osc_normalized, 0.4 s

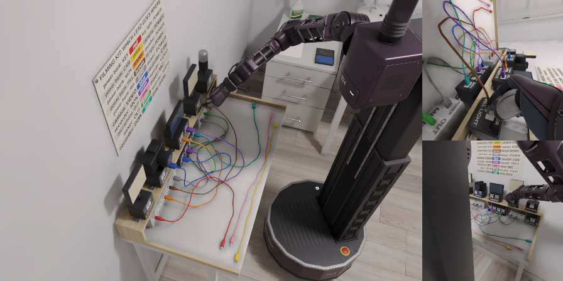R 521 -290 939, 60 -38 -70, 53 85 0, 0, tips 11 32 104, 13 50 105, 5 37 57, -8 34 51, -16 30 48. Base. Camera 717 762 2048, -12 -61 -78, -98 20 0

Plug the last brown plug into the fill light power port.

[0.035, -0.014, -0.001, 0.001, 0.000, -0.014, 0.99, 0.000, 0.000, 0.000, 0.000, 0.000, 0.000, 0.000, 0.000, 0.000, 0.000, 0.000, 0.000, 0.000, 0.000, 0.000, 0.000, 0.000, 0.000]
